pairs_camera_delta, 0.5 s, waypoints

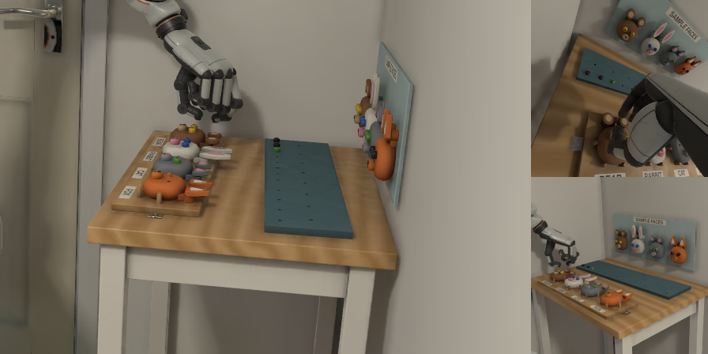R -124 -114 1842, -8 96 27, 92 18 -35, 8, tips 25 45 155, 25 88 157, 9 62 105, -14 57 94, -30 56 85. Base. Camera 460, 8 -96 -28

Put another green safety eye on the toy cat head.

position x=+136 y=+26 z=-2 rotation rx=+0.3 ry=-3.1 rz=-1.2 grip=-2 thumb thumb_x=+0 thumb_y=+2 thumb_z=+0 index index_x=+0 index_y=-2 index_z=+0 middle middle_x=+0 middle_y=+0 middle_z=+0 ring ring_x=+0 ring_y=+0 ring_z=+0 little little_x=+0 little_y=+0 little_z=+1 | base forward=+0 left=+0 turn_left=+0.0
